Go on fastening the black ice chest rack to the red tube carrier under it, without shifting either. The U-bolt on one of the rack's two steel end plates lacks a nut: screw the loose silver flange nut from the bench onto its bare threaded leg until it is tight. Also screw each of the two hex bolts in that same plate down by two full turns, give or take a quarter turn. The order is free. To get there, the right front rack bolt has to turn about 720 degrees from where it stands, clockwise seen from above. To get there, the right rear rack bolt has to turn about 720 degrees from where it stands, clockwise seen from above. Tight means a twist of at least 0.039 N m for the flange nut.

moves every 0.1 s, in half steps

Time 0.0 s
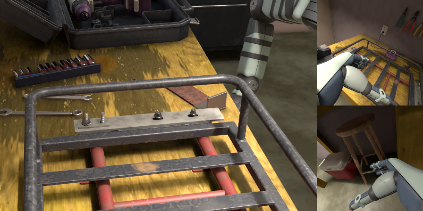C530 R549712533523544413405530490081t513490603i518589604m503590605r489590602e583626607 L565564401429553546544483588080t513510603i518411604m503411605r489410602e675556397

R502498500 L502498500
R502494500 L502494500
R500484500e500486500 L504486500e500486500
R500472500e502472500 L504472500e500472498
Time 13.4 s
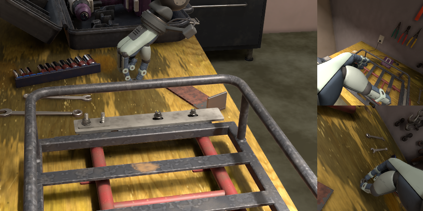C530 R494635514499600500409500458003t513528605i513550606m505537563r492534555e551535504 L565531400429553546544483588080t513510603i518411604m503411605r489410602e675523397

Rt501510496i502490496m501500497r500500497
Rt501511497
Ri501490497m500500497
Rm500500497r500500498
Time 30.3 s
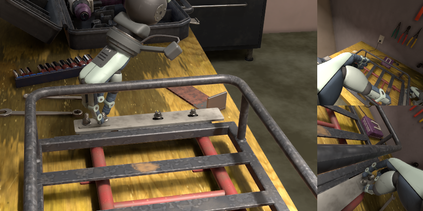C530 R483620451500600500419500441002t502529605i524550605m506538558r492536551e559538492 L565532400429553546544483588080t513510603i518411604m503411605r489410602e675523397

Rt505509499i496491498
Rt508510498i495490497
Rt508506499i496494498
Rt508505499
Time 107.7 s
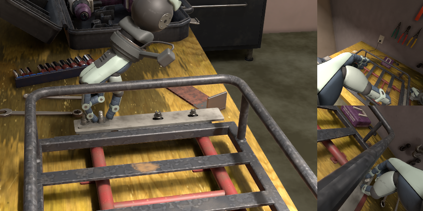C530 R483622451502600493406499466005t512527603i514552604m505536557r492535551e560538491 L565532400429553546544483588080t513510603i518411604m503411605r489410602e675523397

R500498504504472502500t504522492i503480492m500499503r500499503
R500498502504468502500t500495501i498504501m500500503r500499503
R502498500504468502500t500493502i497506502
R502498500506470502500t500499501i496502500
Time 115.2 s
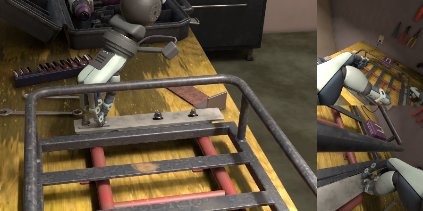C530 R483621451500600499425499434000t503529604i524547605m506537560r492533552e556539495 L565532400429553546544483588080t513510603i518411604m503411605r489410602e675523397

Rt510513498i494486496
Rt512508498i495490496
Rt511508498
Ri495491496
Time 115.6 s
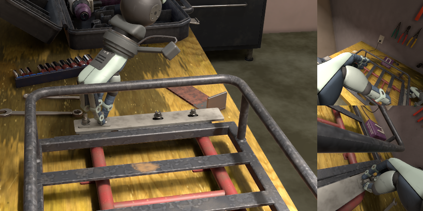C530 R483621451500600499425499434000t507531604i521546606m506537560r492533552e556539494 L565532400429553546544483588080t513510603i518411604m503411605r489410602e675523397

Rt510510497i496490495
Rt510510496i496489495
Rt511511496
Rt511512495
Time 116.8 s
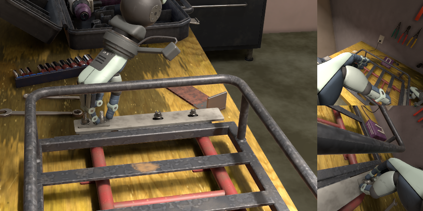C530 R483622451500600500425499434008t514524604i513552605m506537560r492533552e556539494 L565532400429553546545483588080t513510603i518411604m503411605r489410602e675523397

R500498506500500500500t500499500
Rt499499500
Rt499500500
Ri499501500m500500501r500500502
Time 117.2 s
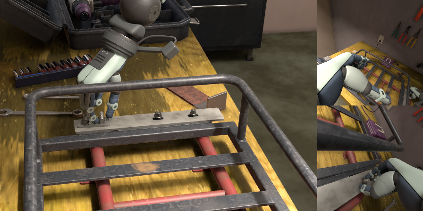C530 R483622451500600500425500434009t513523604i513553605m506537560r492533553e556539495 L565532400429553546544483588080t513510603i518411604m503411605r489410602e675523397

Rt499501500m500499503r500500503
hold
Rt500504500i501497500
Rt500504500i500496500
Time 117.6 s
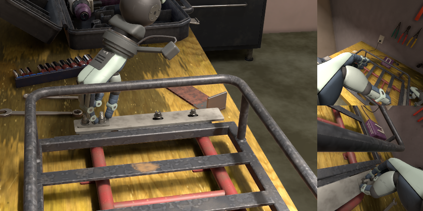C530 R483622451500600500425500434007t513525604i513553605m506536562r492533555e556539495 L565531400429553546544483588080t513510603i518411604m503411605r489410602e675523397

Rt500504500
Rt500504500i500496500
Rt501510497i502490497m500500499
R502500502t503526488i505475487m500500498r500500498
Rt506538476i509464474m500500497
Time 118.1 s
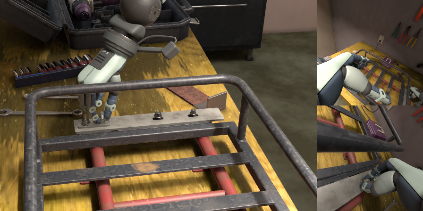C530 R483621451500600500425500434002t513528604i513549605m506536562r492533555e556539494 L565531400429553546544483588080t513510603i518411604m503411605r489410602e675523397

Rt506539474i509463472r500500497
Rt506540474i509463472m500500497
Rr500500498
Rm500500497r500500498
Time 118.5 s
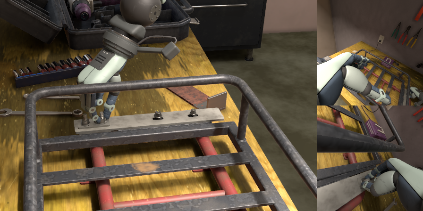C530 R483622451500600500425500434000t513530604i513549605m506537558r492533552e556539494 L565531400429553546544483588080t513510603i518411604m503411605r489410602e675523397

Rr500500498
hold
Rm500500497r500500498
hold
hold
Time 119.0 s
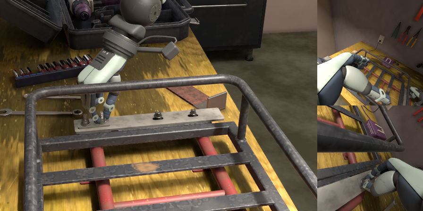C530 R483622451500600500425500434000t512530604i513549605m506537554r492534549e556539494 L565532400429553546544483588080t513510603i518411604m503411605r489410602e675523397

Rm500501498r500501499
hold
hold
hold
Rr500501499
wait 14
R502498502500504500500
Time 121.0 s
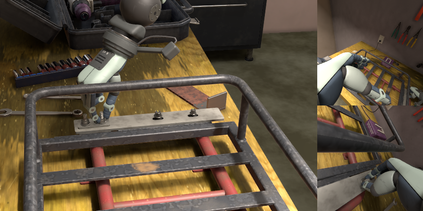C530 R483622451500600500424500435000t512530604i513549605m506538553r492535547e556539494 L565532400429553546544483588080t513510603i518411604m503411605r489410602e675523397

R502498502500506500500
R502498502500508500500
R502500502500508500500
R502500502500508500500
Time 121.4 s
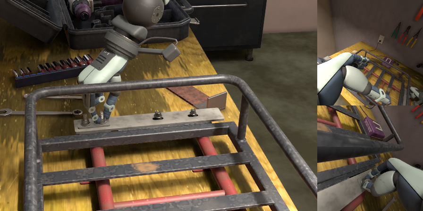C530 R483622451500600500421500439000t511530604i513549605m506538553r492535547e557538494 L565532400429553546544483588080t513510603i518411604m503411605r489410602e675523397

R502498504500508500500
R502498504500506500500
R502500502500506500500
R502500502500508500500
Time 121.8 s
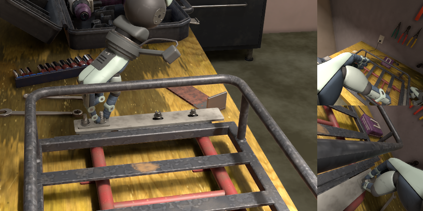C530 R483622451500600500417499444000t510531603i514549605m506538553r492535547e558538493 L565532400429553546544483588080t513510603i518411604m503411605r489410602e675523397

R502498502500508500500
R500498504500508500500
R500500504500508500500t511538474r499501499
R502500504500508500500
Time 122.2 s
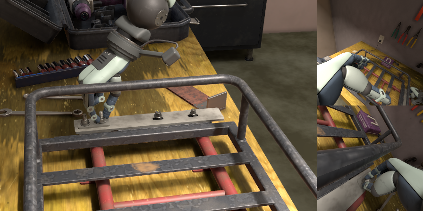C530 R483622451500600500414500449000t509531603i514549605m506538553r491536547e559538492 L565532400429553546544483588080t513510603i518411604m503411605r489410602e675523397

R502500504500506500500
R502498504500506500500
R500498504500508500500
R500500504500508500500
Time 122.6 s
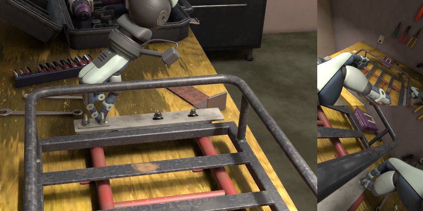C530 R483621451499600500411499454000t510535602i514546604m506538552r491536546e560538491 L565531400429553546544483588080t513510603i518411604m503411605r489410602e675523397

R502506502500508498500t509534477i509464473
R504506502500508498500
R504508502500506498500
R504508504502506498500
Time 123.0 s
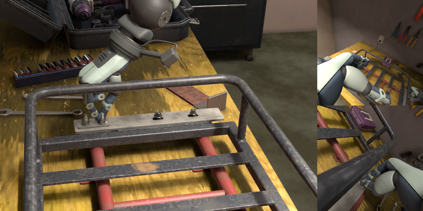C530 R482620451499600499409499459000t509535602i514545604m506538552r491536546e561538490 L565532400429553546544483588080t513510603i518411604m503411605r489410602e675523397

R504506504502508498500
R504506504500508498500
R504506504500508498500
R504506504500508498500
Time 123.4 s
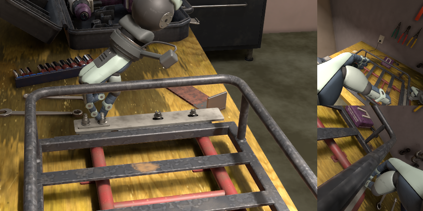C530 R482620451499600499407499464000t509535602i514545604m506538552r491536546e561538490 L565532400429553546544483588080t513510603i518411604m503411605r489410602e675523397

R504506504502508498500
R504506504502506498500
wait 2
Rt510533478i508466474r500500501
Rt507522488i504478486m500499502r501499503
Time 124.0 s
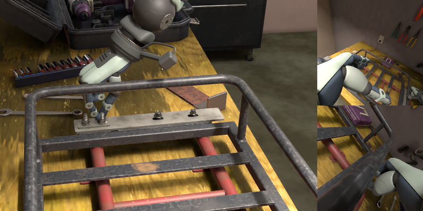C530 R482620451499600500405499468000t508535602i514545604m506538552r491536546e562538489 L565532400429553546544483588080t513510603i518411604m503411605r489410602e675523397

Rt505498500i500501498m499499506r500499505
Rt504483503i498515501m499499508r500498507
Rt504481503i498517502r500498506
Rt504480502i498518502m500500504
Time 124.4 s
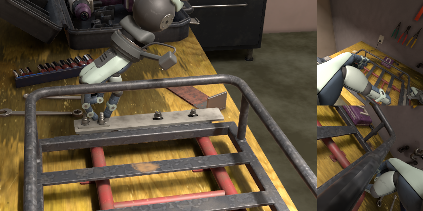C530 R483621451500600500405500468008t512525604i513555605m505536560r491534554e562538489 L565531400429553546544483588080t513510603i518411604m503411605r489410602e675523397

Rt501491501i498512501
Rt500499500i499511500m500500502
Rt499502500i499509500
Ri499508500
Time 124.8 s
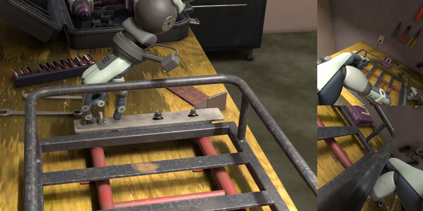C530 R484621451500600500405500467019t513517605i513561605m505536562r491533555e562538489 L565531400429553546544483588080t513510603i518411604m503411605r489410602e675523397

hold
Rt500501500
Ri498507501
hold
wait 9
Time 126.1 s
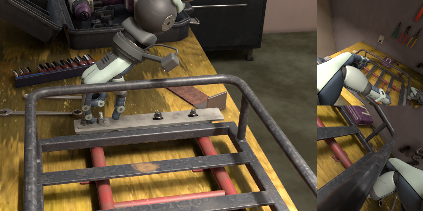C530 R484621451500600500406500467017t513518604i513560605m505536563r491533555e562538489 L565531400429553546544483588080t513510603i518411604m503411605r489410602e675523397

R494500506500488500500
R494500506500474502500e476498524
R496500506498468502500
R496498504498468500500
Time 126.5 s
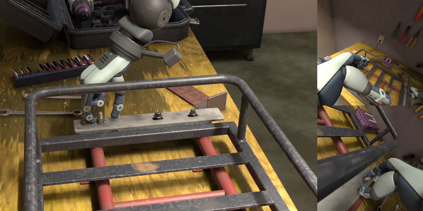C530 R483621451500600500412500453017t513518604i512560605m505536563r491533555e559537493 L565531400429553546545483588080t513510603i518411604m503411605r489410602e675523397

R496498502500468500500
R498498500500466500500
R498498500500466500500
R500500502500468500500i500499500
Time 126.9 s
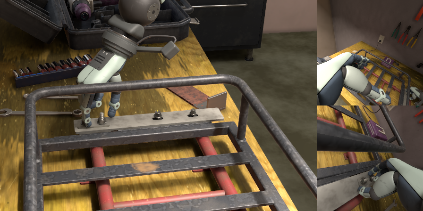C530 R483622451500600501428500430021t513518604i511567606m505536563r491533555e554538497 L565532400429553546544483588080t513510603i518411604m503411605r489410602e675523397

R502498504498468500500i501495500
R502498504498468500500i501494499
R502498502500468500500i501495499
R502498502500470500500
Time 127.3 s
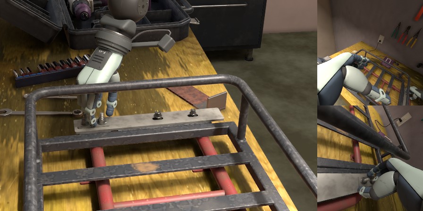C530 R483621451500600500447500415018t513518604i513561605m505536563r491533555e549541501 L565531400429553546544483588080t513510603i518411604m503411605r489410602e675523397

R502498504500482500500i500499500
hold
R502498502
hold
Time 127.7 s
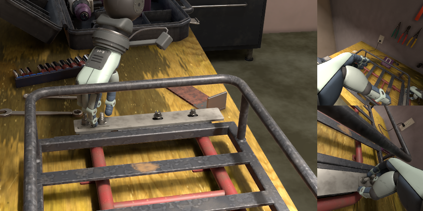C530 R483621451500600500452500412018t513518604i513561605m505536563r491533555e548542502 L565531400429553546544483588080t513510603i518411604m503411605r489410602e675523397

Rt500501500i500499500
Rt500505500i500496500
hold
Rt500505500i500495500
Rt500504500i500495500
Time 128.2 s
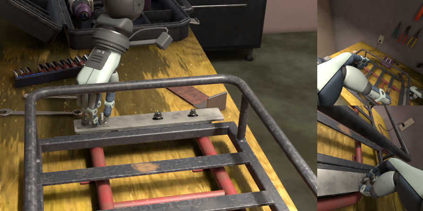C530 R483621451500600500451500413012t513522604i513558605m505536563r491533555e548542502 L565531400429553546544483588080t513510603i518411604m503411605r489410602e675523397

Rt500504500i500495500
Rt499504500i500495500
Rt499504500i500495500
Rt500504500i501495500
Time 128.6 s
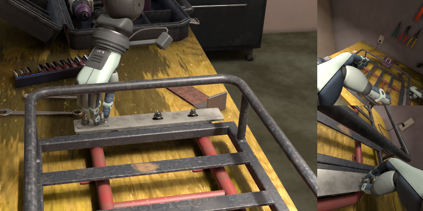C530 R483621451500600500451500413005t512527605i513552606m505536563r491533555e548542502 L565532400429553546544483588080t513510603i518411604m503411605r489410602e675523397

Rt501507498i501492498
Rt503524490i505476489m500500498r500501498
Rt505537478i508464476m500500497r500500497
Rt506537476i509464474
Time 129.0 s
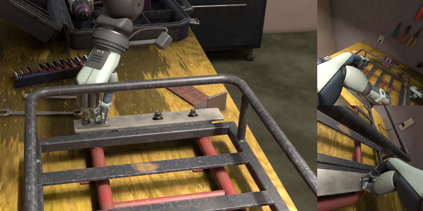C530 R482621451500600500451500413000t511532603i513548605m505536561r491534553e548542502 L565532400429553546544483588080t513510603i518411604m503411605r489410602e675523397

Rm500500497r500500498
Rt509525482i507471477m500500497r500500498
R506500504t509519487i505478483r500500498
Ri504482486m500500498r500500498
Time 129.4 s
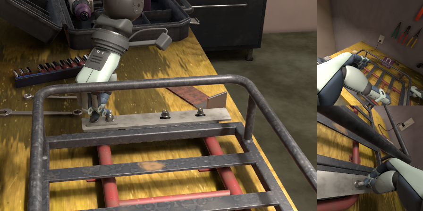C530 R482622450500600500451500413000t509549595i517529595m505538558r491534551e548543502 L565532400429553546544483588080t513510603i518411604m503411605r489410602e675523397

Ri503486490m500500498r500501498
Rt508516489i503487490m500500498r500501498
R504498504t507514490m500500498r500501498
Rt506513491i503489489m500500498
Rr500501499
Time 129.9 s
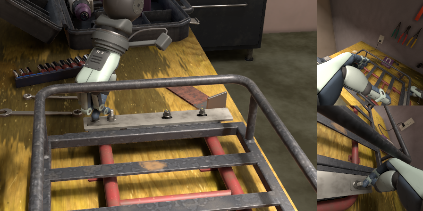C530 R482622451500600500451500413000t511553593i518525594m505541559r491535548e548543502 L565532400429553546544483588080t513510603i518411604m503411605r489410602e675523397

Rt505508495i502494494m500499499
Rt500493504i498511506m500498500r500499503
Rt501472511i495530512m500496502r500498506
Rt501466511i495534511m500497501r500498506
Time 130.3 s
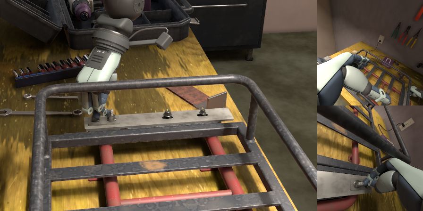C530 R483621451500600500452500413000t508544597i516535599m505538560r491534552e548542502 L565531400429553546544483588080t513510603i518411604m503411605r489410602e675523397

Ri496532509r500500505
Ri497521505m500499502
Rt503488502
Rt503494501
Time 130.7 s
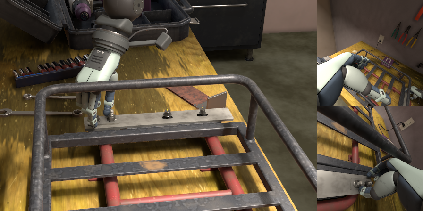C530 R482622451500600500451500413017t512519604i513561606m505537562r491534555e548543502 L565532400429553546544483588080t513510603i518411604m503411605r489410602e675523397

Rt502498501
hold
Rt500501500
hold
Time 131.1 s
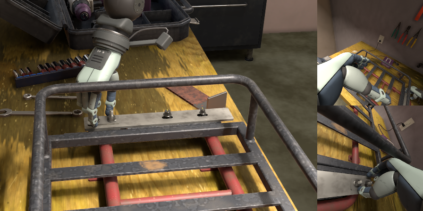C530 R483621451500600500451500413018t513518605i513561606m505537562r491534555e548543502 L565531400429553546544483588080t513510603i518411604m503411605r489410602e675523397

hold
hold
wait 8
R502498502500494500500
R502498502500488500500
